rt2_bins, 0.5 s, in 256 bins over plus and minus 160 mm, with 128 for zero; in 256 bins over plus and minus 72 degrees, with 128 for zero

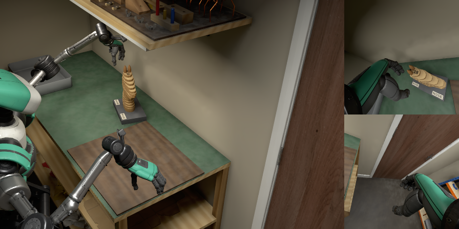R 523 -362 278, 1 0 -100, 98 -21 1, 61, tips 15 9 124, 21 85 126, 4 85 125, -12 86 122, -28 88 109. L 554 496 342, 2 1 -100, -58 -81 -2, 50, tips 15 -14 124, 24 -79 125, 7 -79 126, -10 -41 65, -22 -39 59. Base. Camera 318 -1337 1248, 23 80 -56, 97 -26 3

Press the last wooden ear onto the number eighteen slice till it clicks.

0 128 128 128 128 128 128 90 128 128 128 128 128 128 128 128 128 128 128 128 128 128 128 77 100 131 128 128 128 123 128 128 128 128 128 128 128 128 128 128 128 128 128 128 128 128 128 128
